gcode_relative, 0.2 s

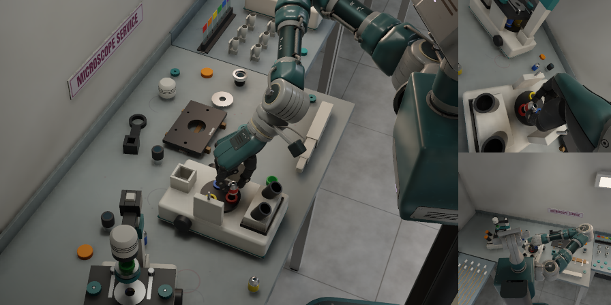R 409 -35 115, 0 1 -100, 89 45 0, 7, tips 16 32 124, 15 62 124, 6 45 63, -10 43 56, -22 41 51. Base. Camera 385 862 1186, 3 -68 -73, -99 -9 5

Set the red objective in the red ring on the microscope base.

G91 G1 X-0.3 Y0.2 Z-2.7 A0.0 B0.0 C0.0 S0.0
